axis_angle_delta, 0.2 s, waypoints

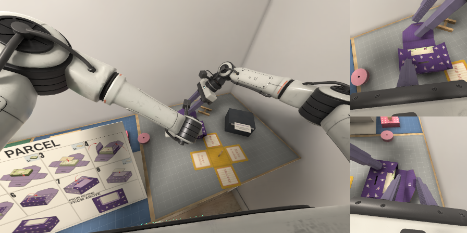R 584 -115 927, 2 60 -80, 100 -4 0, 48. L 473 -66 902, 58 -2 -81, -3 -100 0, 0. Base. Camera 146 -8 1366, 66 -7 -74, -11 -99 0

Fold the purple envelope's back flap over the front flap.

right position: 0.5 0.0 0.0; rotation: -0.32 0.93 0.21 4.4; gripper: 4.4
left position: 0.1 0.0 -0.5; rotation: 0.14 0.99 -0.04 0.7
base: 0.0 0.0 0.0
